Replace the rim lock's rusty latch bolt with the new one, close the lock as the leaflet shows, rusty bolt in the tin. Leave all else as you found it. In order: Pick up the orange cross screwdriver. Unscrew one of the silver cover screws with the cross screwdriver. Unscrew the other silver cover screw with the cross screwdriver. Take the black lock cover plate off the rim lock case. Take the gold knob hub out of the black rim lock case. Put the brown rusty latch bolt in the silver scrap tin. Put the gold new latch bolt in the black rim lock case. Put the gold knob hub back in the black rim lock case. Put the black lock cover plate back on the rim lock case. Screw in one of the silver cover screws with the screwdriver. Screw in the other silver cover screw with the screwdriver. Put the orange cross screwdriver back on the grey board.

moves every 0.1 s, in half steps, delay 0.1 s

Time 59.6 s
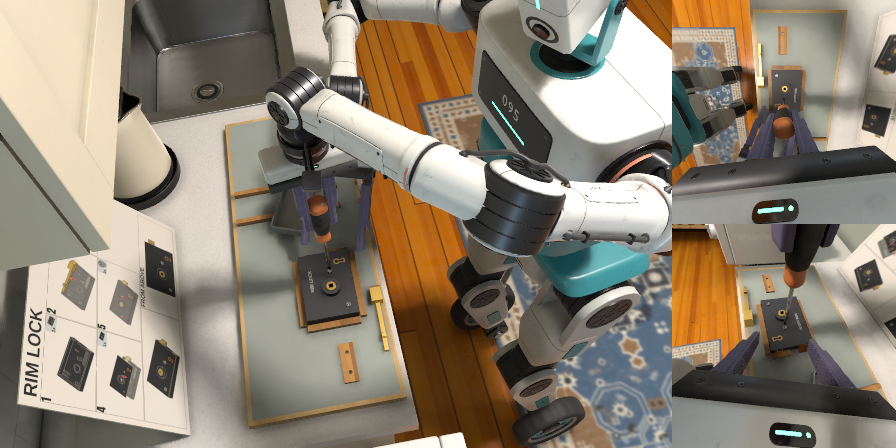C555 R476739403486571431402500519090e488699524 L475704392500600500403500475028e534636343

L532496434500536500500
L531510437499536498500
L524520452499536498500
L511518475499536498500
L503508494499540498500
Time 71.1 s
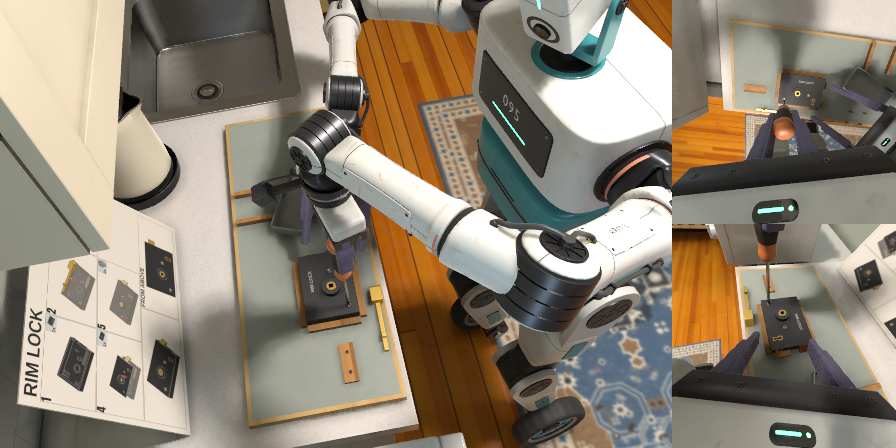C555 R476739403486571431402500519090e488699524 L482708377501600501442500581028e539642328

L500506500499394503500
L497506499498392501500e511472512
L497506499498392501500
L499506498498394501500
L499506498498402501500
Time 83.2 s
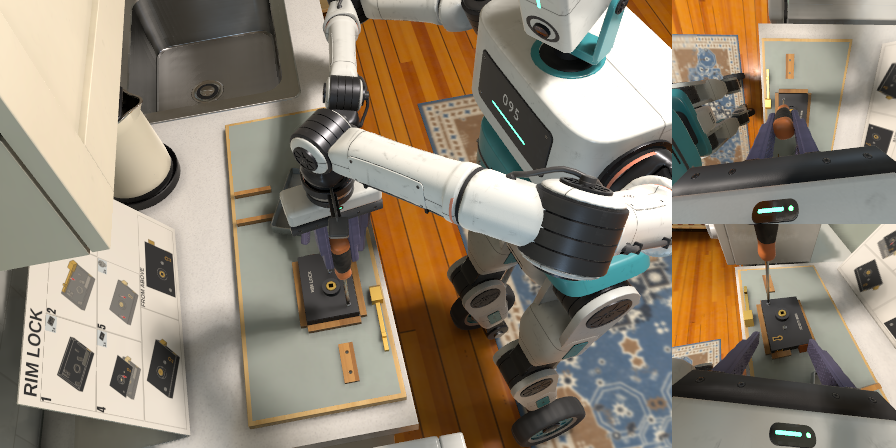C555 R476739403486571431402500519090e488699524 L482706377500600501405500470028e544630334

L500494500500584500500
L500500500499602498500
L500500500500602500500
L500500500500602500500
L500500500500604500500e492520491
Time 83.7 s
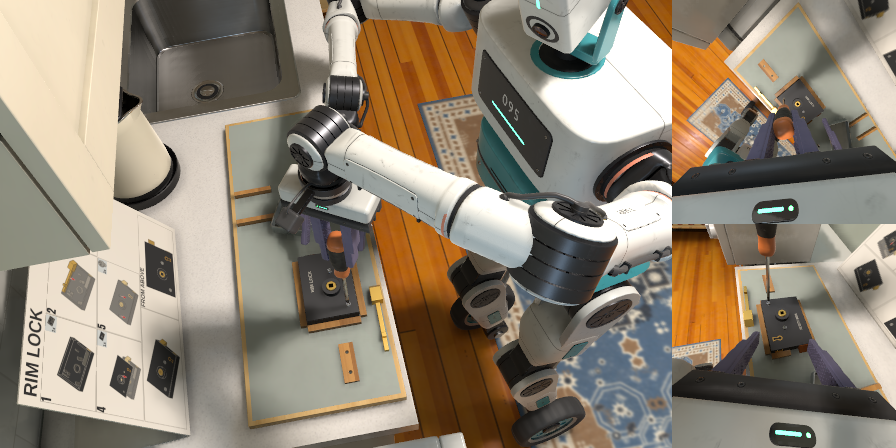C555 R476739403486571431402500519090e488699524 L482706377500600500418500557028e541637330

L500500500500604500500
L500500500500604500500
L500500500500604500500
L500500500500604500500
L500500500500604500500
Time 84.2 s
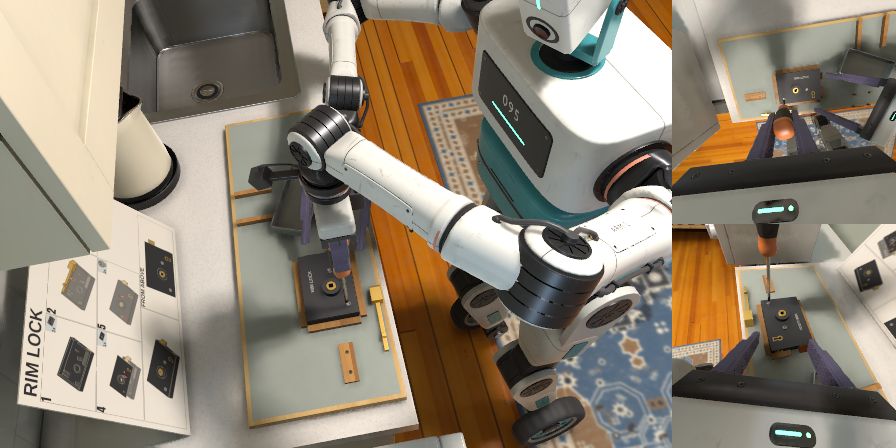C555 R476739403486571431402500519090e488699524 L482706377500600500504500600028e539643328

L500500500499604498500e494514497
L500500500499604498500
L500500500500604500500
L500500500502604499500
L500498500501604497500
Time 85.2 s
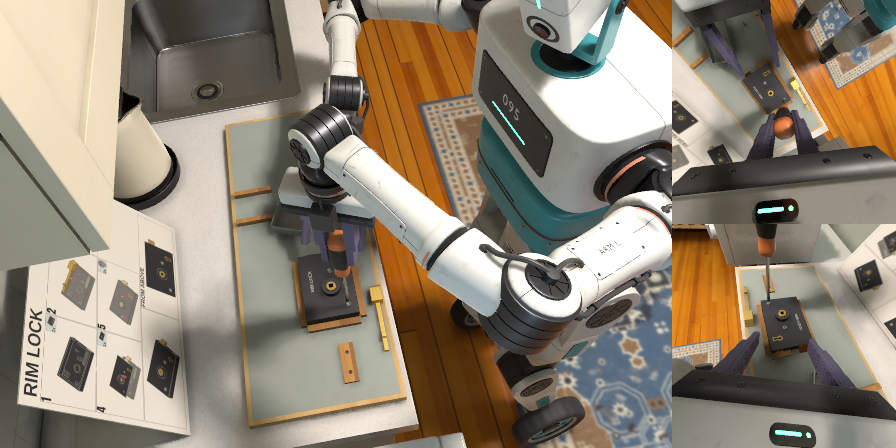C555 R476739403486571431402500519090e488699524 L482706377500600500589500454028e535652325

L498500501500604500500
L500500500500604500500
L500500500500596500500
L500510500499560498500e499508498
L500516500e502502499
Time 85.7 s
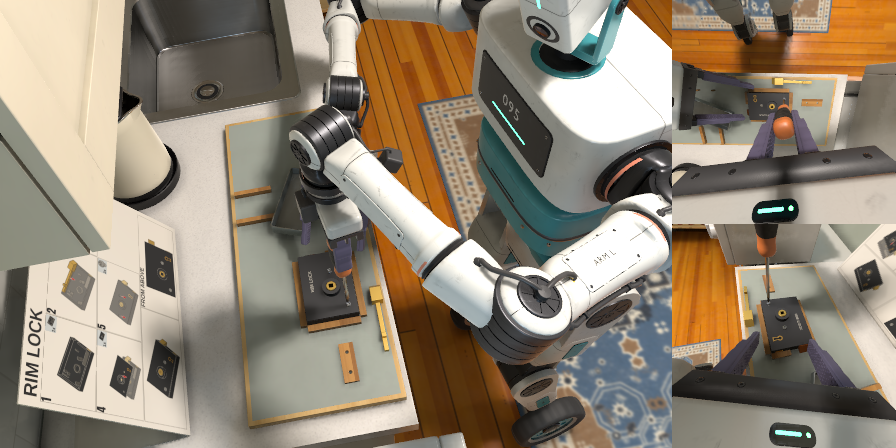C555 R476739403486571431402500519090e488699524 L482707377500600500524500403028e534656325

L501512502
hold
L500506500500500500500
hold
L499506498500492500500
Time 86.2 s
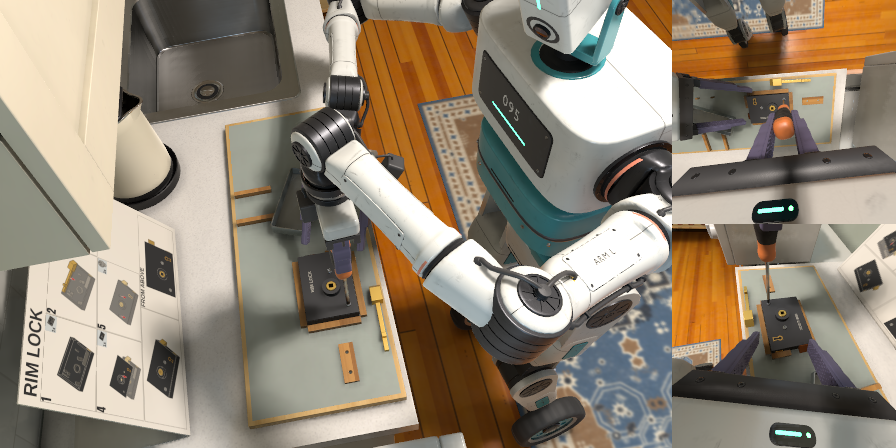C555 R476739403486571431402500519090e488699524 L482707377499600500522500403028e534656325

L499506498500454500500
L499506498500414500500
L500506500500398500500
L500506500500394500500
L500506500500394500500e507484501
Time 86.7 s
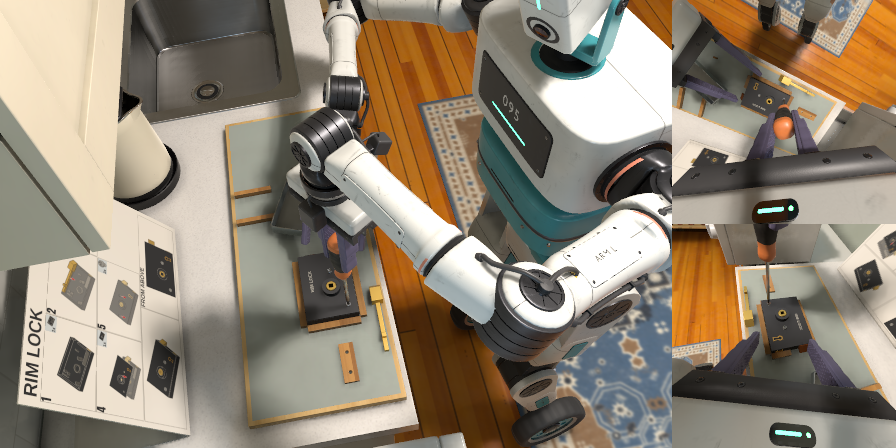C555 R476739403486571431402500519090e488699524 L482707377500600499582500442028e535654325

L500506500500394500500
L500506500500394500500
L500506500501394502500
L500506500501394502500
L500506500501394502500e507482501
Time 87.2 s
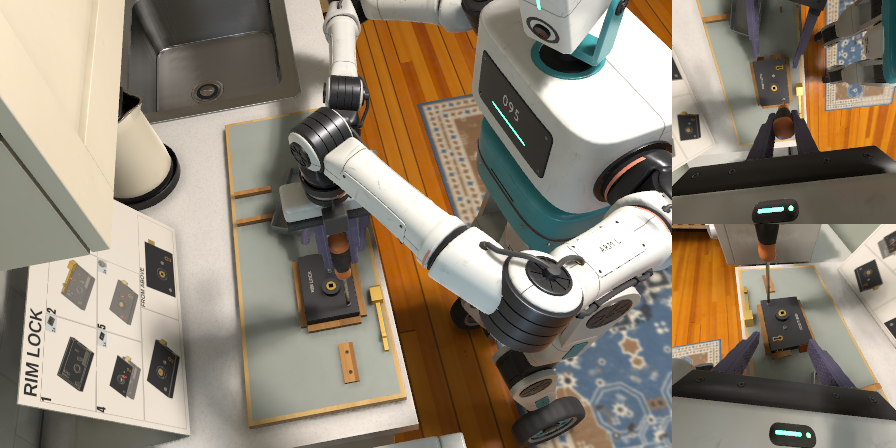C555 R476739403486571431402500519090e488699524 L482707377500600499593500538028e536650326

L498506501500392500500
L498506501500392500500
L500506500501394502500
L500506500501394502500e511480503
L497506499501394502500
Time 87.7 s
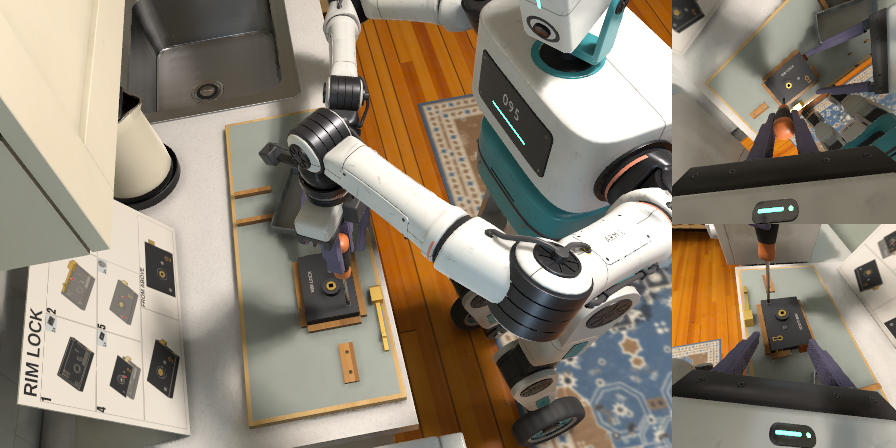C555 R476739403486571431402500519090e488699524 L482707377501600500518500598028e538645327

L498506501498394501500
L498506501498394501500
L497506499499394503500
L499506498499394503500e511474508
L499506498498394501500
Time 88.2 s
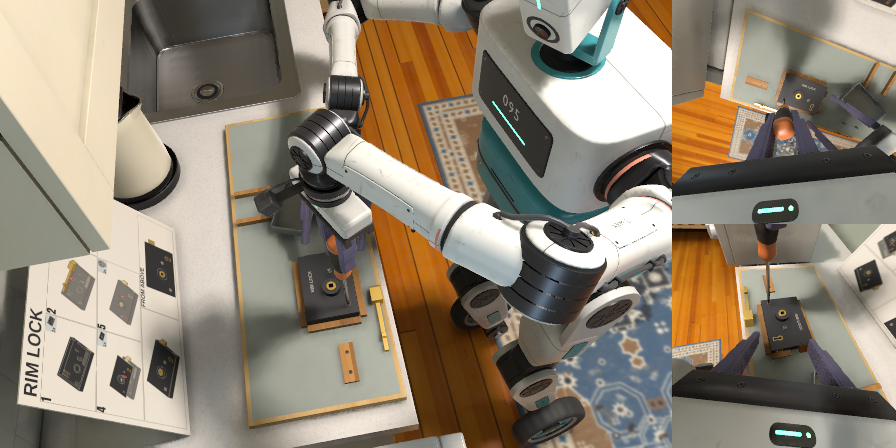C555 R476739403486571431402500519090e488699524 L482707377501600501427500568028e540639329

L497506499498394501500
L499506498498392501500
L499506498498392501500e512474516
L499506498498402501500
L499496498498438501500
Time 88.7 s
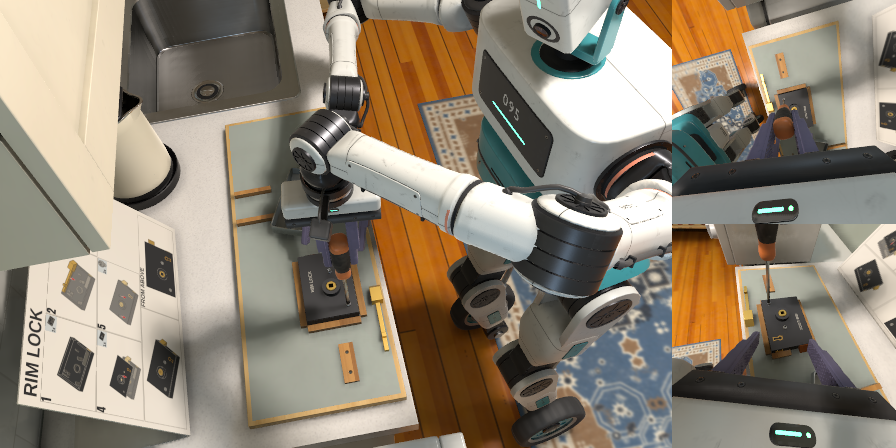C555 R476739403486571431402500519090e488699524 L482707377500600501403500477028e543632333

L499488498498484501500
L499488498500540500500
L500494500500584500500
L500500500499600498500
L500500500500604500500e490520490
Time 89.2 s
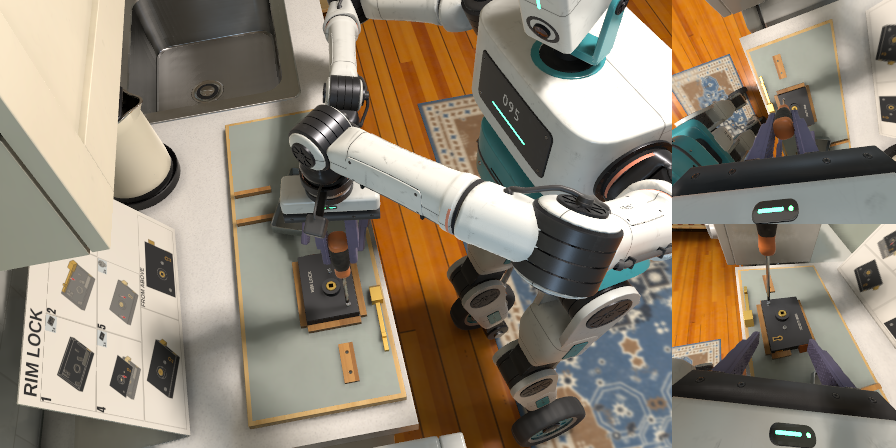C555 R476739403486571431402500519090e488699524 L482706377500600500402500520028e542635331

L500500500500604500500
L500500500500604500500
L498500501500604500500
L500500500500602500500
L500500500500602500500
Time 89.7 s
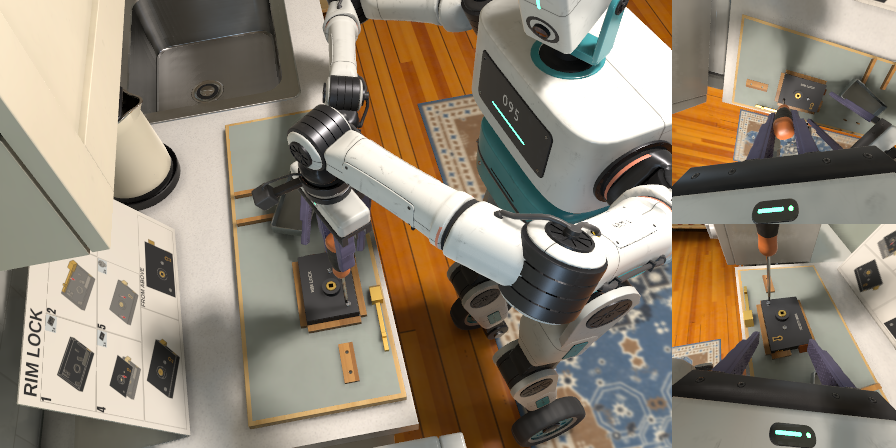C555 R476739403486571431402500519090e488699524 L482706377500600500464500593028e539641328

L500500500499604498500e493516495
L500500500499604498500
L501500502502604499500
L500500500502604499500
L500500500500604500500
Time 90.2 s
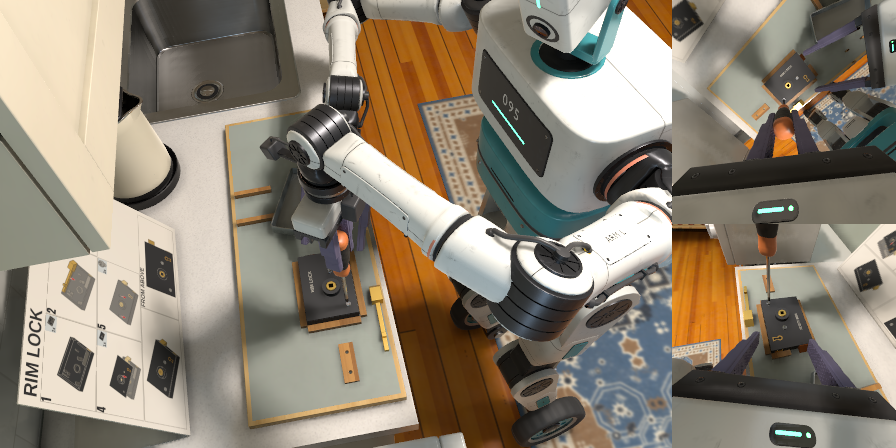C555 R476739403486571431402500519090e488699524 L482706377501600500560499580028e537647326

L500500500500604500500
L500500500500604500500e495514498
L500500500499604498500
L500498500499604498500
L500500500500604500500
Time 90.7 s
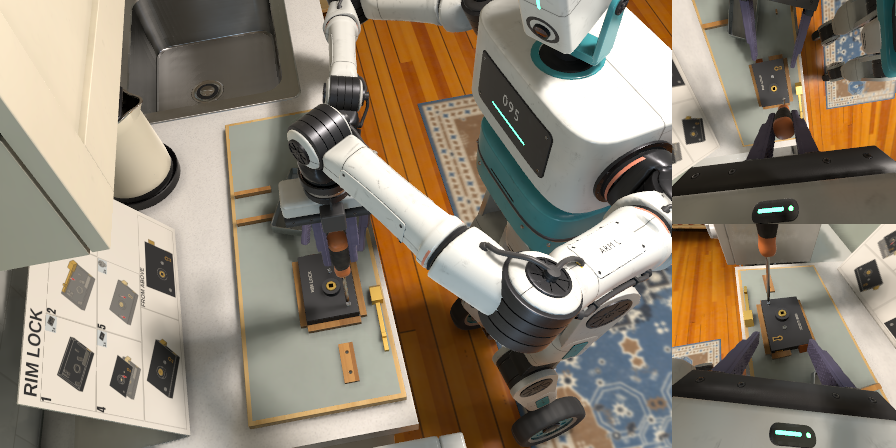C555 R476739403486571431402500519090e488699524 L482706377501600499600499493028e535652326

L500500500500604500500e498510497
L500500500500604500500
L501500502499604498500
L500500500499604498500
L500500500500596500500
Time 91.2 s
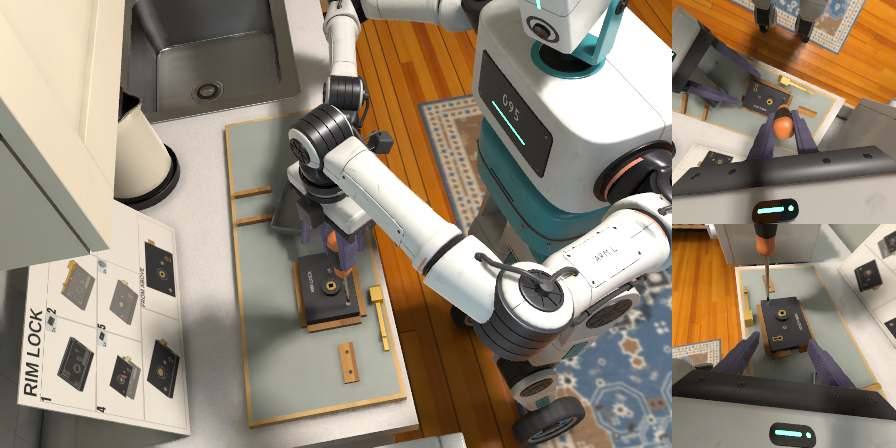C555 R476739403486571431402500519090e488699524 L482706377500600500548500412028e534656325

L500510500500560500500
L500516500
L500512500
L500506500500500500500
hold
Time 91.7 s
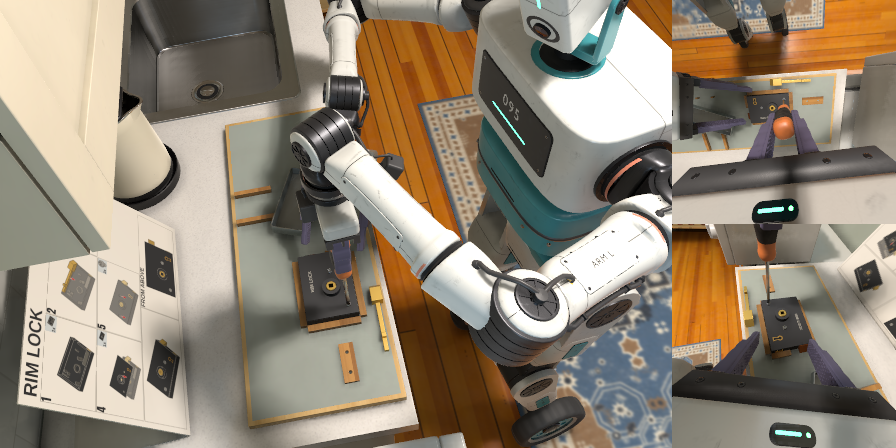C555 R476739403486571431402500519090e488699524 L482707377499600500522500403028e534658325

hold
L500506500500454500500
L500506500500410500500e506488499
L500506500500396500500
L500506500500394500500
L500506500500394500500
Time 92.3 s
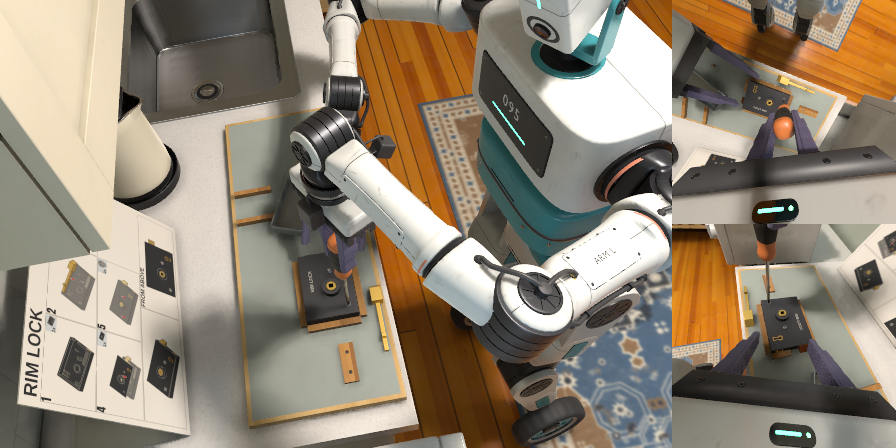C555 R476739403486571431402500519090e488699524 L482707377500600499576500434028e534655325

L500506500500394500500e507484501
L500506500501394502500
L500506500501394502500
L499506498501394502500
L499506498500394500500e507484501
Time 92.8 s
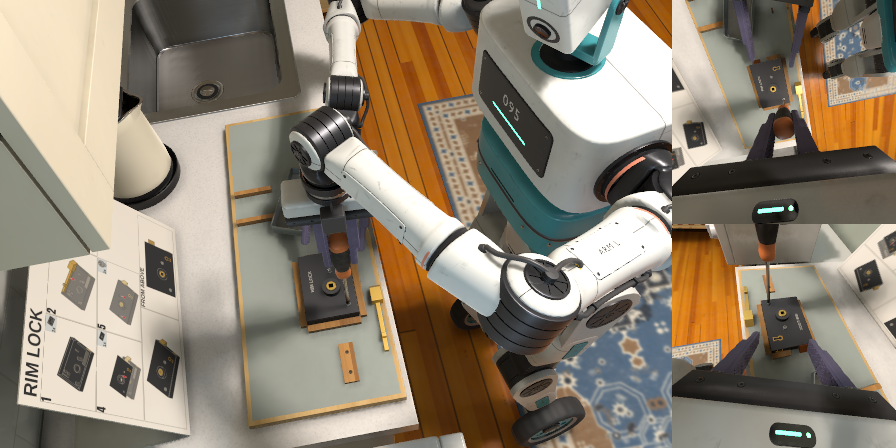C555 R476739403486571431402500519090e488699524 L482707377500600499596500528028e536651326

L499506498500392500500
L500506500501392502500
L500506500501394502500
L498506501500394500500e507482505
L498506501500394500500
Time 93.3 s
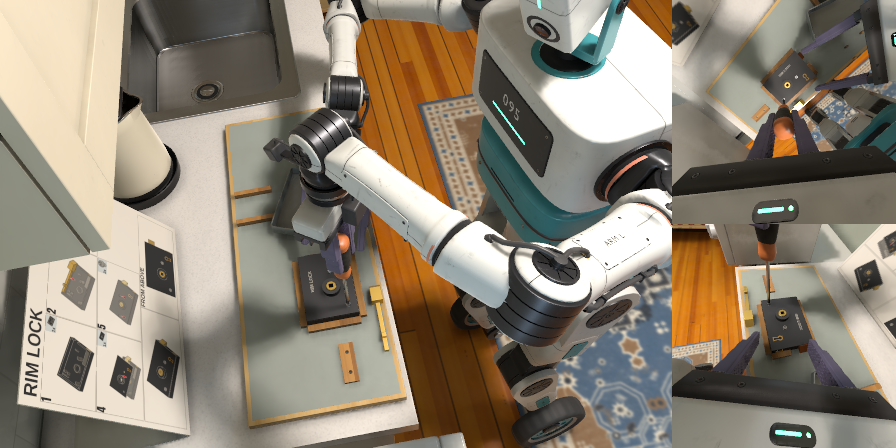C555 R476739403486571431402500519090e488699524 L482707377501600500527500596028e538646327

L498506501498394501500
L499506498498394501500e510478506
L499506498501394502500
L499506498501394502500
L497506499498394501500
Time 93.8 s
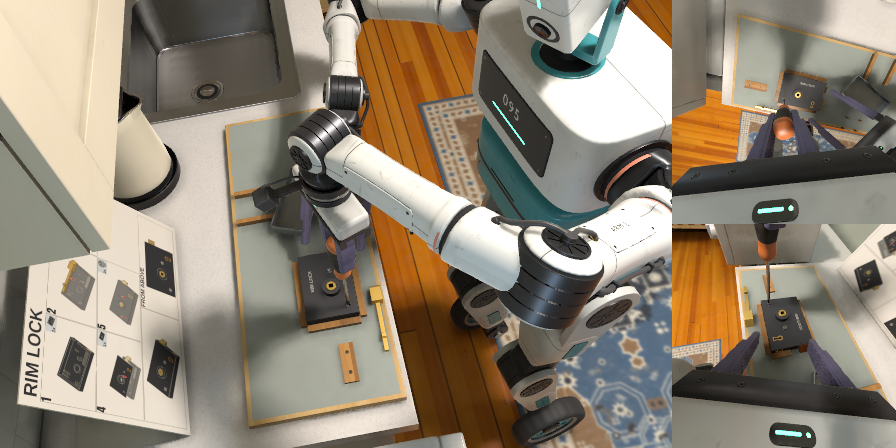C555 R476739403486571431402500519090e488699524 L482707377500600501434499575028e540640328

L497506499498394501500e509472516
L499506498498394501500
L499506498498392501500
L499506498498400501500
L499506498500438500500
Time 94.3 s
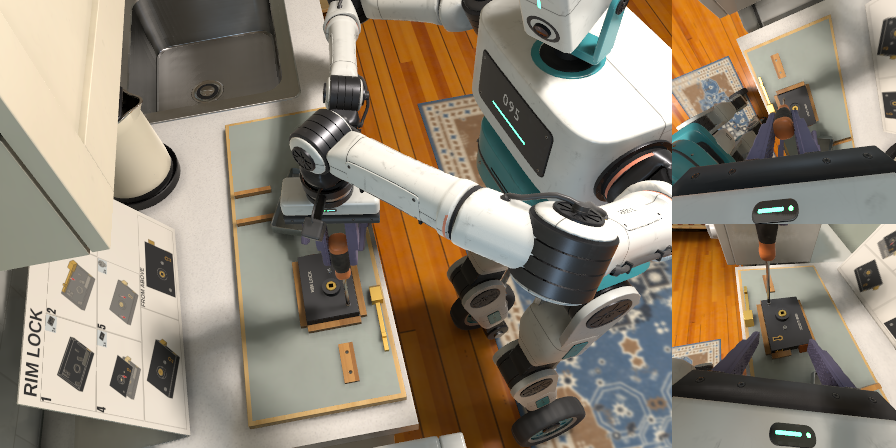C555 R476739403486571431402500519090e488699524 L482707377500600501401500485028e543634332

hold
hold
hold
L499496498
L501486497
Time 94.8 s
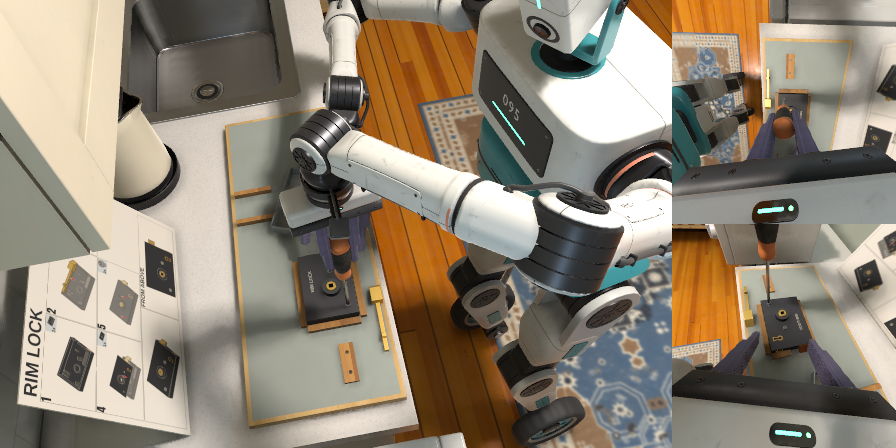C555 R476739403486571431402500519090e488699524 L482707377500600501405500468028e543633332

L508472491498502501500
R501498497500498500474 L520466482497510504500
R500490484504492500500 L536472466501522506500
R497480467512484500462 L548480450502530508500
R497482454516476500500 L555486443502532508500
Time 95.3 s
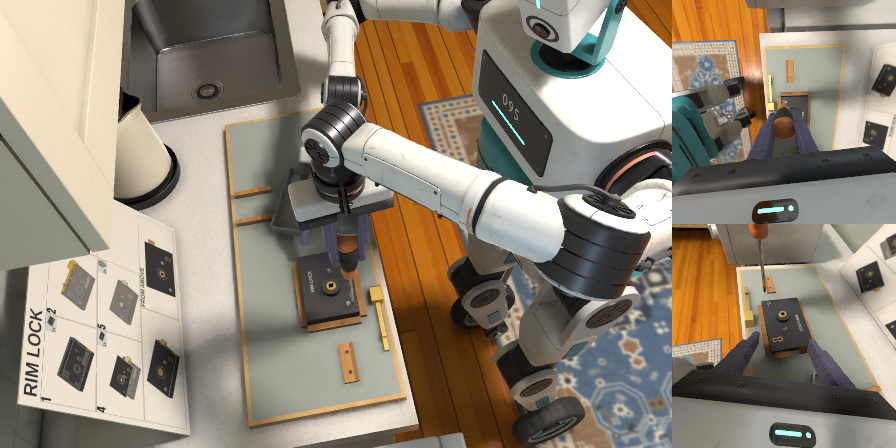C555 R475738401489573432401500515071e485698519 L488700371496600501402496480028e553631323

R497490446518472499500 L556486445501532506500
R497500442518472499500 L555484446499532507500e574516444
R497508442516474500500 L555486446499532507500e578522447
R499508454512480500500 L556486445502532508500e577532450
R499506470507486501500 L553486447502530508500
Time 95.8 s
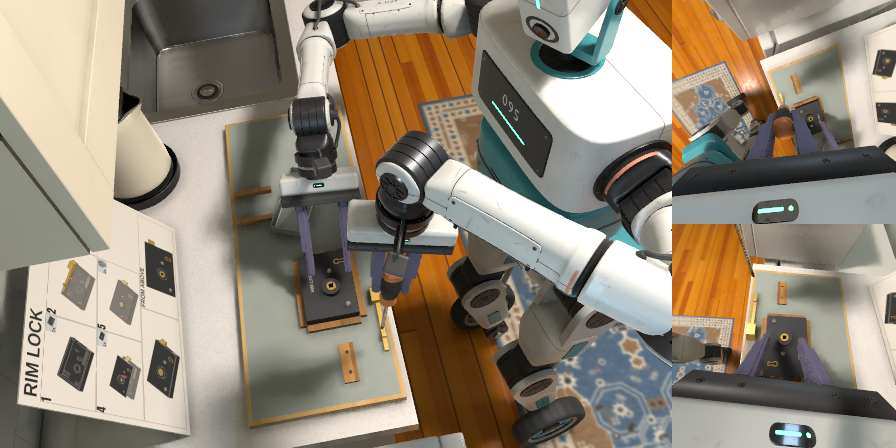C555 R475737385506583444401500489052e476694496 L503697356488599504401487511028e575638307

R499504487 L544488459500524504500
R498502497500498500500 L529492474499516503500
L514496488498508501500
hold
R500500500
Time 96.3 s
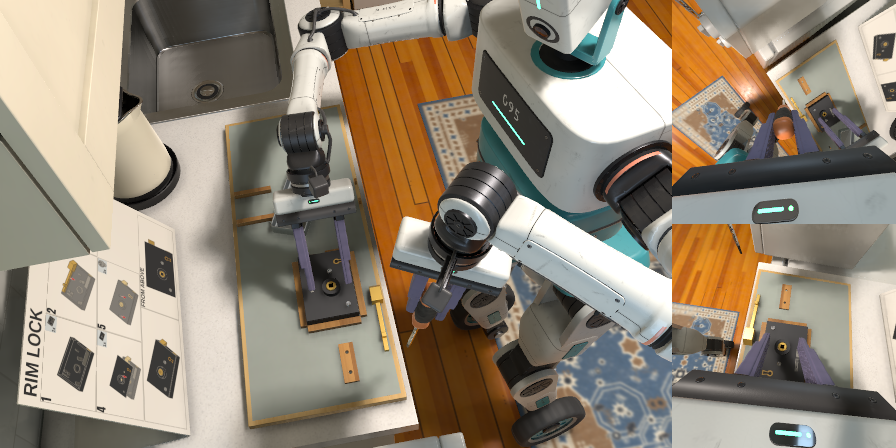C555 R475738383509584446401500484052e476694493 L512694347484598507405483527028e584643302

hold
R500502500
R500512500
R500522500
R500524500
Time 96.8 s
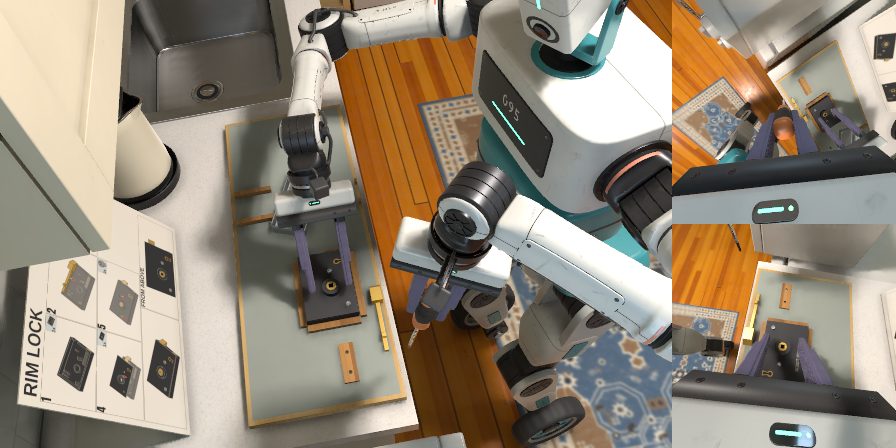C555 R475740383508584446401500485052e476695493 L512694347485599507405483527028e584643302

R500520500
R500512500
hold
hold
R501500502500500500460
R501500502500500500460
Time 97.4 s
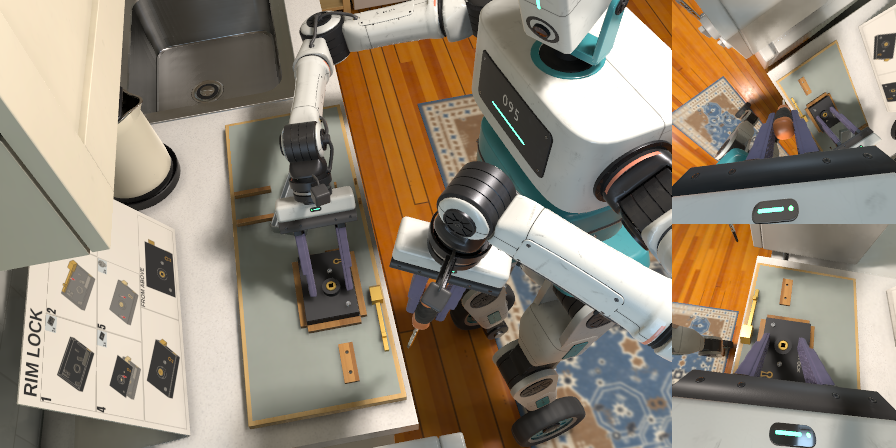C555 R475743383508584446401500485052e477697493 L512694347485599507405483527028e584643302

R500500500500500500460
hold
R500500500500500500467
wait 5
R500494500
R500488500
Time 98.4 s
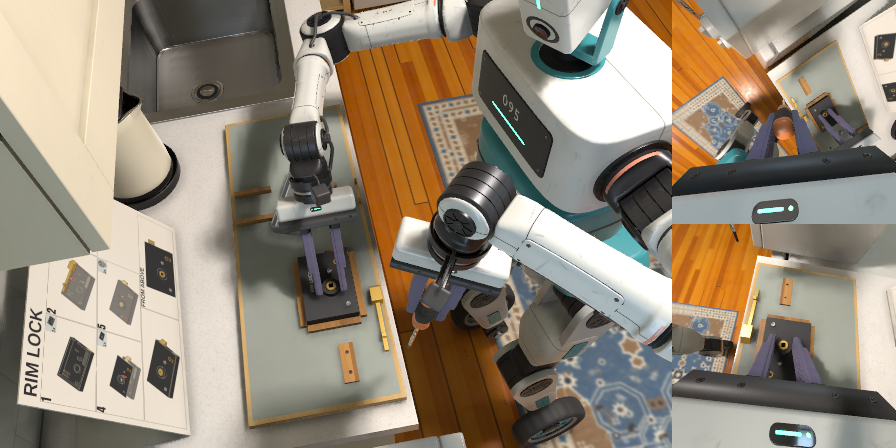C555 R475743383508584446401500485031e477697493 L512694347485599507405483527028e584643302

R499484498
R502484499
R500488500
hold
hold
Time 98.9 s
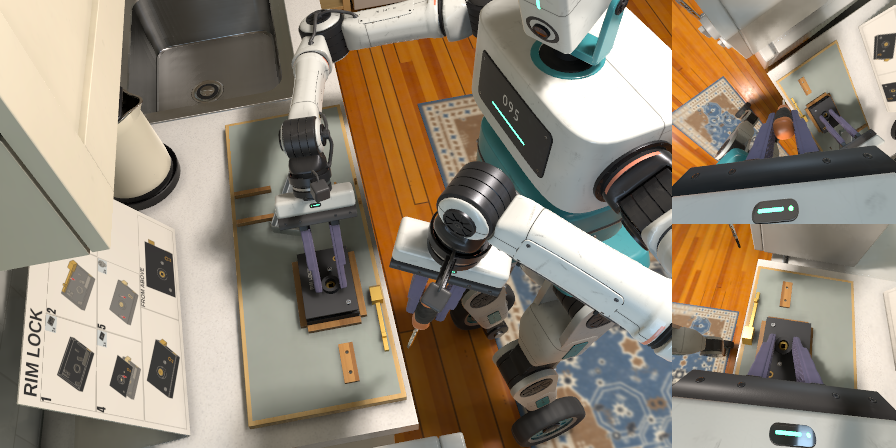C555 R475740383508584446401500485031e476695493 L512694347485599507405483527028e584643302

R500498500
R498494501
R488480500
R471466498
R442470498
R414484498
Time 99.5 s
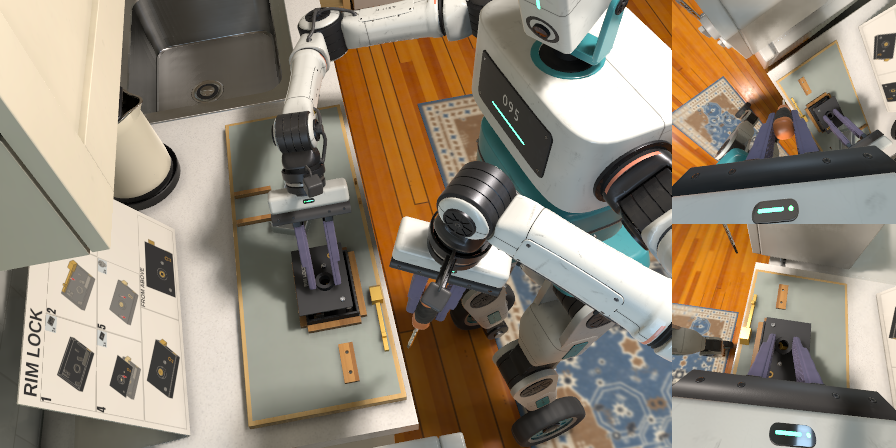C555 R470735382509584446401500485031e476693491 L512694347485599507405483527028e584643302

R404504497
R408520497
R433530499
R458530499 L500498500503502501500
R481520499
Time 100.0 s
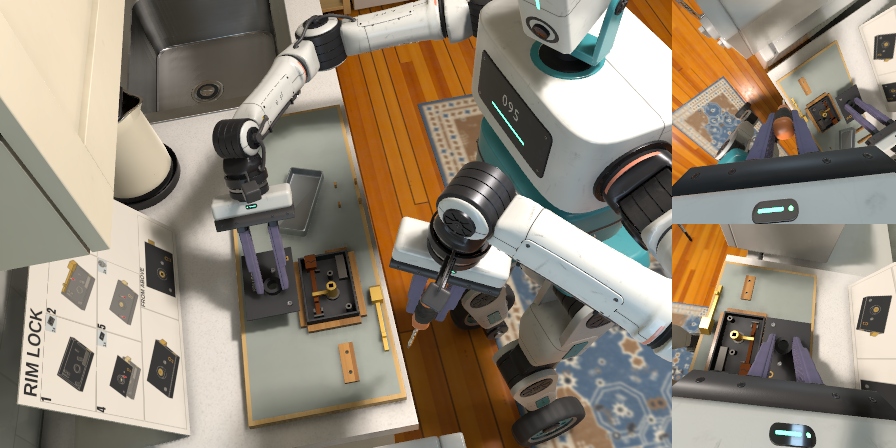C555 R448739382509584446401501484031e475694484 L512694347485599507405483527028e584643302

R496506500 L502500499500500500500
hold
L501500502
hold
R500500500
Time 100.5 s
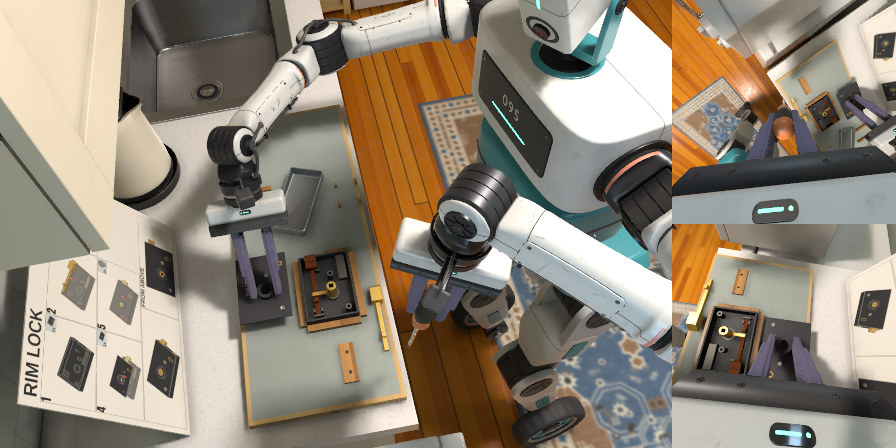C555 R446741382508584446401500485031e475694484 L512694348484598508405483527028e584644302

R500506500
R500514500
R500524500
R501528502
R501524502
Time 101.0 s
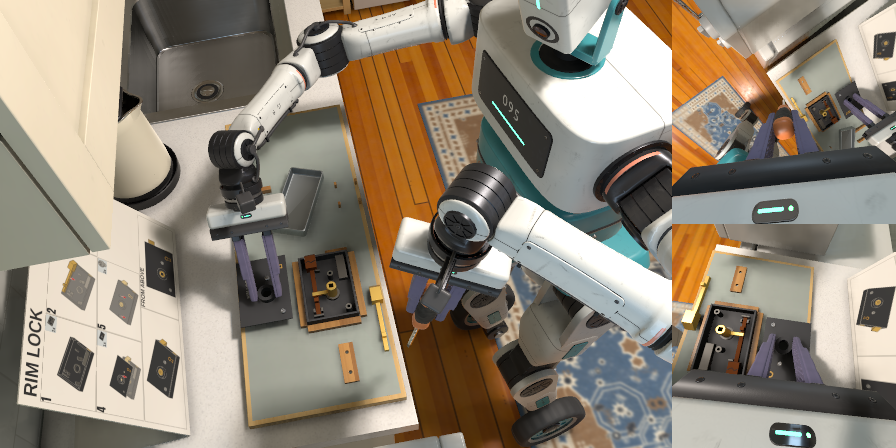C555 R446745381508584446401500485031e476696484 L512694348484598508405483527028e584644302

R500514500500500500521
hold
hold
hold
hold
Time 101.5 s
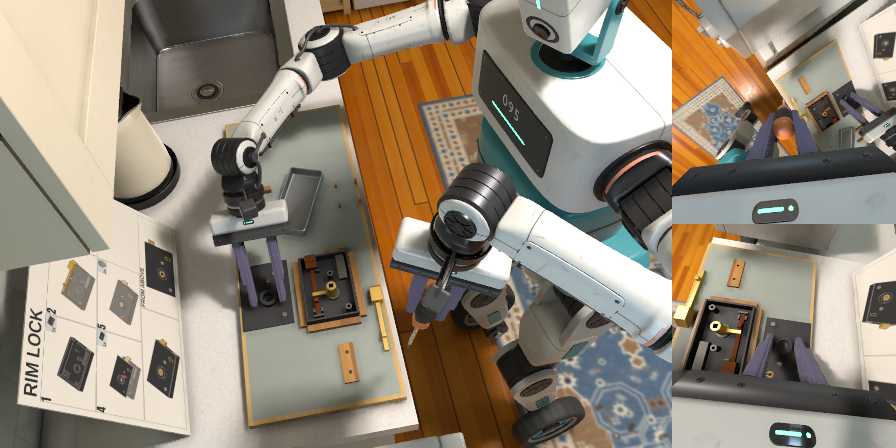C555 R446748381508584446401500485052e476697484 L512694348484598508405483527028e584644302

hold
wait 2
R500488500
R500472500500500500497
R507454501
R521446500
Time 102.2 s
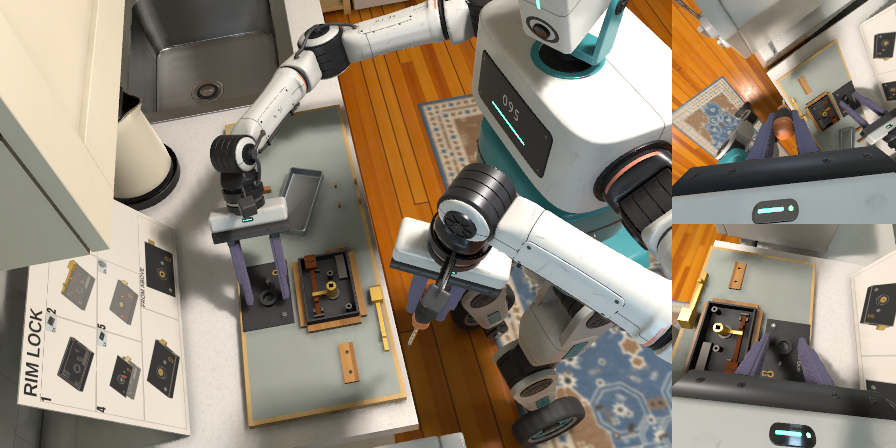C555 R446744381508584446401500485050e476695484 L512694348484598508405483527028e584644302

R551458501500500500487
R579474501
R593492502
R593506502
R577512502
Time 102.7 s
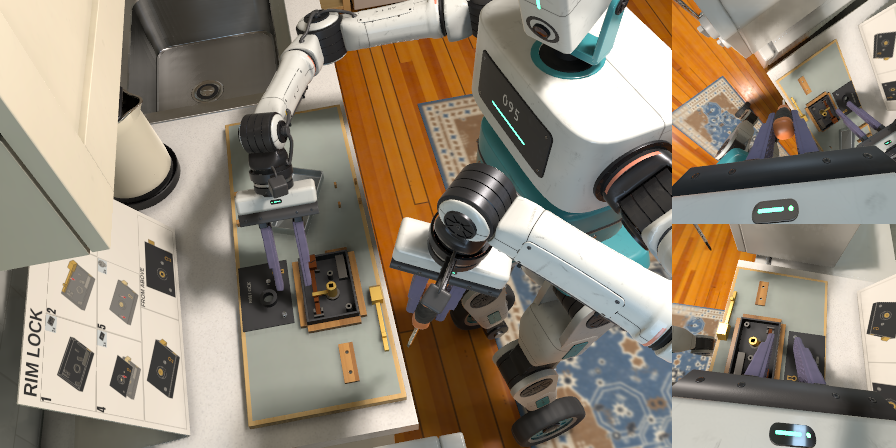C555 R465736382508584446401499485036e476693491 L512694348484598508405483527028e584644302

R551510501
R528506500
hold
hold
hold
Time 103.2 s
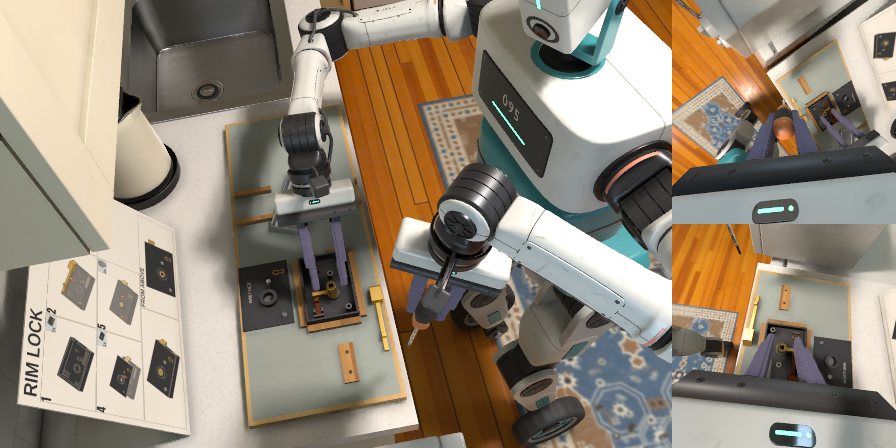C555 R475738382508584446401500485036e476694493 L512694348484598508405483527028e584644302

R500512500
R501524502
R501528502
R500524500
R500514500
